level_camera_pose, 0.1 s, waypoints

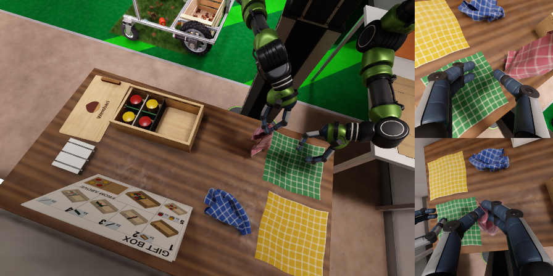R 257 565 300, -11 83 -54, -90 15 41, 0, tips 0 -5 146, 12 4 147, -12 7 147. L 406 629 237, -54 80 -27, -60 -14 79, 32, tips 0 25 146, 12 -24 147, -12 -24 147. Base. Camera 813, 6 91 41, 100 -7 0
R564641325489583446410515541000t500500500i500500500m500500500 L602657309446580473440486579032t500500500i500500500m500500500 B500500500

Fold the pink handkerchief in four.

R563647326488583445410514541000t500517491i500486493m500487494 L600659309454586476431483570032t500501500m500499500
